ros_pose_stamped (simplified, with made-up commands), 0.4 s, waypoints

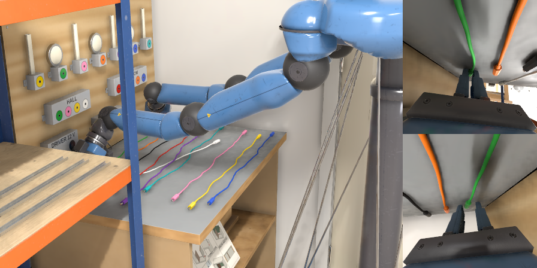R 768 -326 24, 24 -67 -71, 94 33 0, 28. L 765 280 18, 25 66 -71, -94 34 0, 11. Base. Camera -216 1583 690, 37 -87 -32, -92 -39 -2
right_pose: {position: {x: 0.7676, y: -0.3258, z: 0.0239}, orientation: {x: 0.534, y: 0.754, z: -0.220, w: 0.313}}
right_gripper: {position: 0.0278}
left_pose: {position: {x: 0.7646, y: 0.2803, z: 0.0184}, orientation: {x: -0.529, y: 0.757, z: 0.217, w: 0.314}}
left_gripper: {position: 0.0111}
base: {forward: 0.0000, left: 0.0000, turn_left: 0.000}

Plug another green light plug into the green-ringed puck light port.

right_pose: {position: {x: 0.7682, y: -0.3258, z: 0.0179}, orientation: {x: 0.534, y: 0.754, z: -0.220, w: 0.313}}
left_pose: {position: {x: 0.7647, y: 0.2806, z: 0.0180}, orientation: {x: -0.529, y: 0.758, z: 0.217, w: 0.314}}
left_gripper: {position: 0.0000}
base: {forward: 0.0000, left: -0.0001, turn_left: 0.000}
